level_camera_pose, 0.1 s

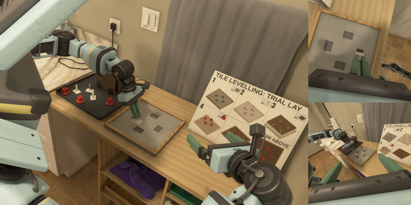R 208 429 460, -27 31 91, 96 4 27, 110. L 10 661 806, 36 91 -21, -52 1 -86, 7. Base. Camera 752, 8 59 81, 99 -13 0
R552607365473531591596504527110 L503665451536591479448501414007 B500500500

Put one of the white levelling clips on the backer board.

L504668451536591478446501416000
